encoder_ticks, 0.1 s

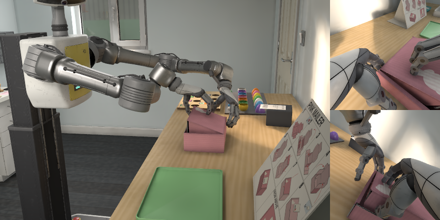R joints 73 29 -82 115 22 -91 106, 624 62 945, 25 10 -96, 97 -2 25, 61, tips 12 9 134, 25 84 135, 7 88 135, -11 84 131. L joints 62 45 -54 82 98 -61 18, 701 108 903, -44 -37 -82, -80 57 18, 91, tips 10 2 134, 25 -105 135, 6 -104 135, -11 -105 131. Torso joints 694. Base. Camera 755 -1296 1347, -20 94 -28, 98 20 -3
2882,2381,1110,3361,2297,1015,3254,61,12,9,134,25,84,135,7,88,135,-11,84,131,2748,2555,1433,2985,3158,1357,2258,91,10,2,134,25,-105,135,6,-104,135,-11,-105,131,694,0,0,2048

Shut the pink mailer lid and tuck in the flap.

2909,2389,1179,3317,2509,1054,3191,61,12,11,134,25,87,135,7,89,136,-11,86,131,2748,2554,1433,2984,3159,1356,2256,89,10,2,134,25,-101,136,6,-105,135,-11,-105,131,694,0,0,2048
